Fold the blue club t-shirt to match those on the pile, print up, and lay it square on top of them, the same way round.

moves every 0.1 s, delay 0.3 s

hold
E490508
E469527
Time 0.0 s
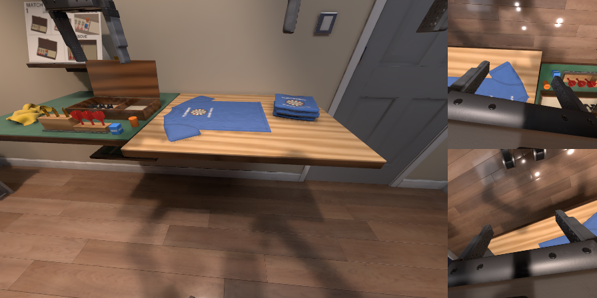C536 R533500296500600500404500527110e574468241 L436511345500600500404500527110e410483284 E515536

E447545
E440551
E454539
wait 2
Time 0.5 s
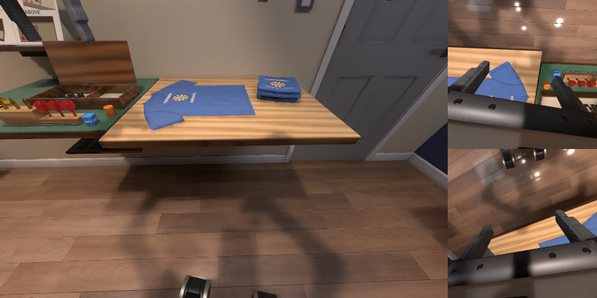C543 R524497301500600500401500513110e571465252 L420508336500600500401500514110e403481272 E507543

hold
hold
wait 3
R500496500e500496500 L500496500e500496500
R500489500e500489500 L500489500e500489500
R500482500e500482500 L500482500e500482500
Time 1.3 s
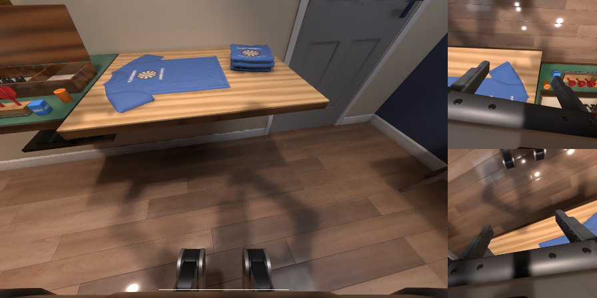C549 R515495304500600500400500501110e568463261 L408506327500600500400500501110e399479261 E500549

R500476500e499479500 L500476500e501478501
R500473500e498478500 L500473500e503477501
R500476500e499479500 L500476500e502478501
R500479500e500480500 L500479500e500479500
R500480500e500480500 L500480500e500480500
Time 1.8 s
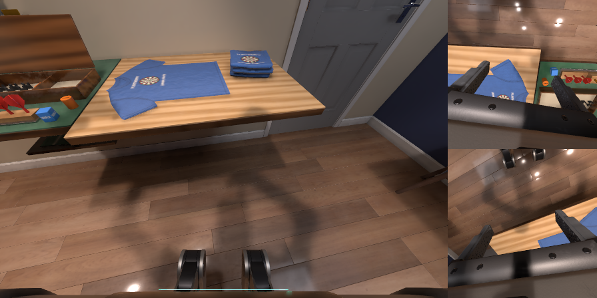C549 R515494304500600500400500501110e568464261 L408505327500600500400500501110e399480261 E500549

R500481500e501480500 L500481500e500480500
R500481500e501480500 L500481500e500480500
R500482500e501480500 L500482500e499480499
R500487500e503480500 L500487500e496482498
hold
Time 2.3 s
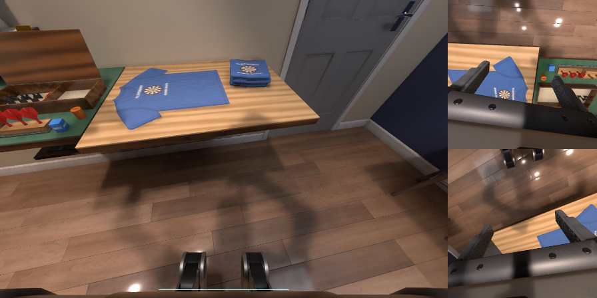C549 R515493304500600500400500501110e567464261 L408505327500600500400500501110e400479261 E500549

hold
L500500500
hold
hold
B500500501
